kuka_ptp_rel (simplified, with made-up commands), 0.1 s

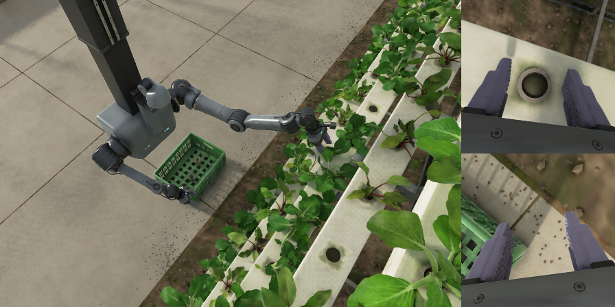R joints -35 -6 -15 108 -15 -51 148, 268 -17 300, 33 42 -85, 79 -61 0, 57. L joints 76 11 2 47 26 -87 152, 789 435 841, 58 14 -80, 18 -98 -4, 57. Torso joints 44. Base. Camera 948 -434 2096, -34 39 -86, 78 62 -3

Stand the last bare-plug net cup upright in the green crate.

L: PTP_REL {A1 -0.26, A2 -0.08, A3 0.16, A4 0.01, A5 0.03, A6 0.28, A7 -0.06}
